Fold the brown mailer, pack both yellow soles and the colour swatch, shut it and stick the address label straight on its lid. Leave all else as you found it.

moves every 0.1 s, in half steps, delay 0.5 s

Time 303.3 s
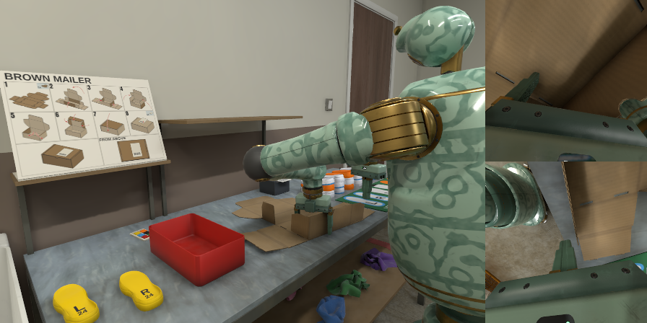C510 R611581499499600501446499584000e680527521 L559605483505600503586497450099e509534429

hold
R496500503
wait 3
R500530502
R499560504500498498500
R499574506
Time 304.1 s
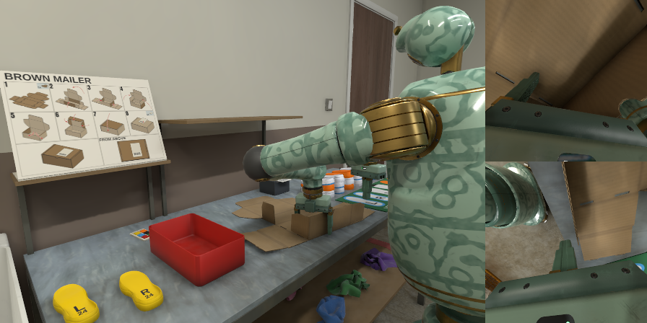C510 R611581499499600501446499584000e680527521 L559605483505600503586497450099e509534429

R494572513
R482550535
R467524555e483520494
R447508559497500504500
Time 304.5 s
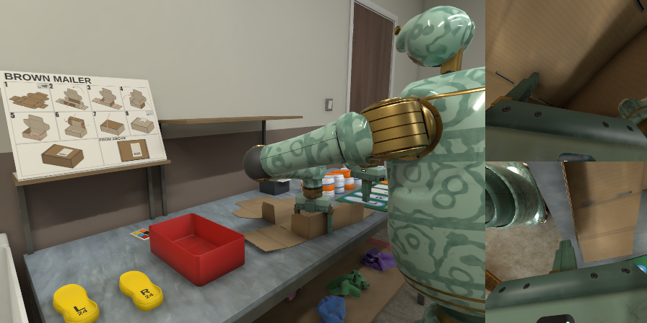C510 R611589499500600500445500584000e680531520 L559605483505600503586497450099e509534429

R432504549493500509500
R419502525492500515500
R413500497492500517500
R423500470490500517500
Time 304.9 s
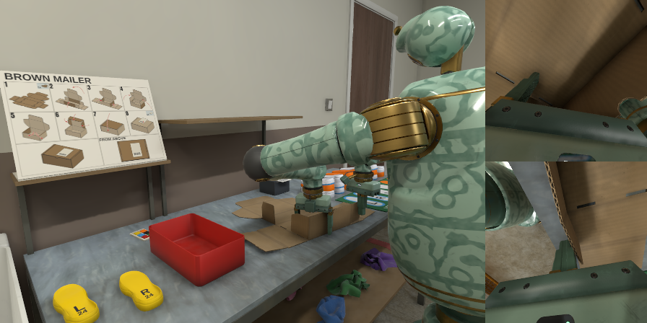C510 R606598507500600500445500584000e678538518 L559605483505600503586497450099e509534429

R441500449488502520500
R464500442490502517500
R483500446492500513500
R495500462
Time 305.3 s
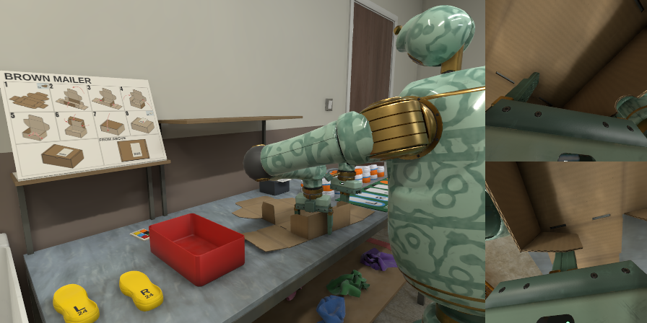C510 R589599511490599493445500584000e668541518 L559605483505600503586497450099e509534429

R498500482
R489496506500506500500
R478490529501512496500
R466484551503522494500
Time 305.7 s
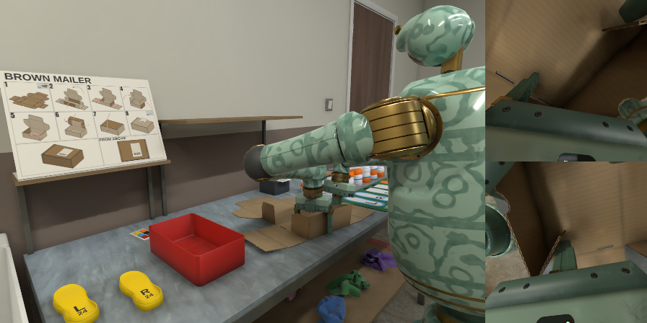C510 R582599499480597487446500584000e665545516 L559605483505600503586497450099e509534429

R460478564503532494510
R465468567501546496500
R475458568502562498528
R484448575502580500500
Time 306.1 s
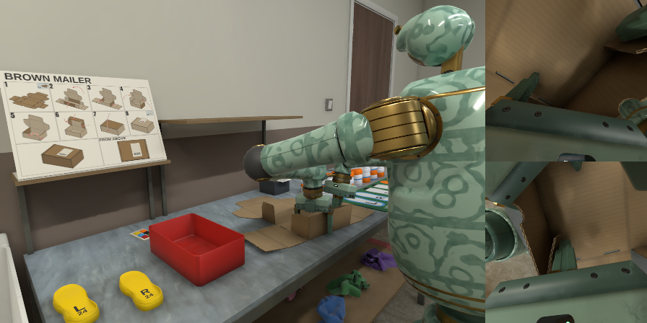C510 R579597502480597488451500587000e663544516 L559605483505600503586497450099e509534429

R490444578502592500512
R490454580502594500500
R486468578502590500504
R479492582502584502500
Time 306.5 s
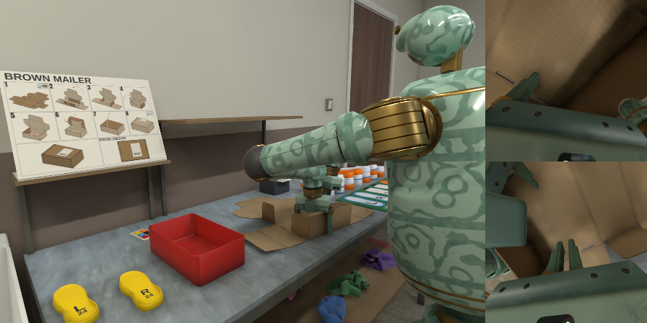C510 R573591514481598496481501598028e656538518 L559605483505600503586497450099e509534429

R471514583504576503500
R471530570504560503500
R477538555504544503497
R486544532504526501500
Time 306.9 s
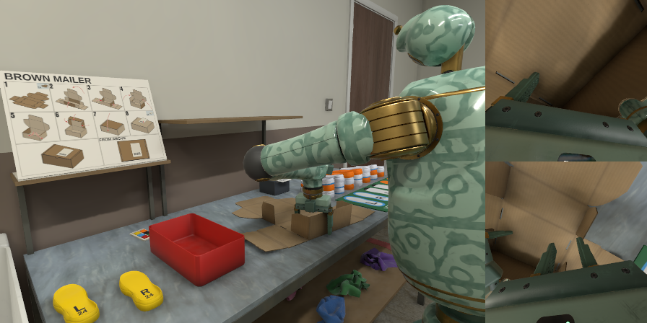C510 R571581531482598510547500588044e653529520 L559605483505600503586497450099e509534429

R495548511502508502489
R498544500
R500536500500500500479
R498522498
